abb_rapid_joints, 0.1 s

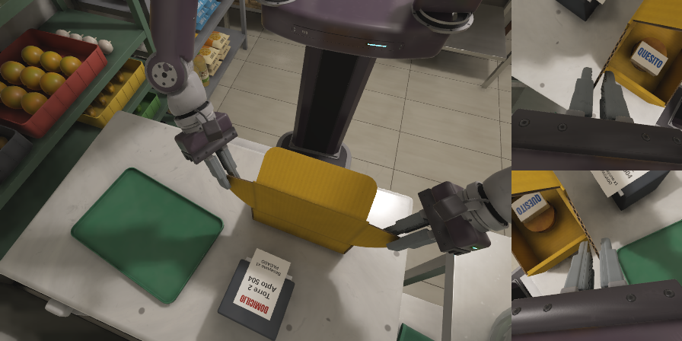R joints 10 32 26 90 66 34 52, 539 -153 181, 32 46 -83, 87 -49 6, 14. L joints 11 41 20 79 53 44 57, 568 164 184, 24 -51 -82, -94 -34 -6, 15. Torso joints 816. Base. Camera 770 -11 682, -46 -17 -87, -30 95 -3
T_ROB_R: MoveAbsJ [9.5,32.0,26.2,89.8,65.8,34.1,52.1], vmax, fine, tool0;
T_ROB_R: g_MoveTo 14.0;
T_ROB_L: MoveAbsJ [11.3,41.2,20.1,78.9,52.7,44.0,57.3], vmax, fine, tool0;
T_ROB_L: g_MoveTo 14.9;
Set_torso [816.0];
Set_base [0.0,0.0,0.0];

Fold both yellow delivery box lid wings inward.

T_ROB_R: MoveAbsJ [9.5,31.4,26.8,90.4,66.9,33.8,51.5], vmax, fine, tool0;
T_ROB_R: g_MoveTo 12.3;
T_ROB_L: MoveAbsJ [11.3,40.7,20.4,79.4,53.0,43.7,57.1], vmax, fine, tool0;
T_ROB_L: g_MoveTo 13.1;
Set_base [0.0,-0.1,0.0];
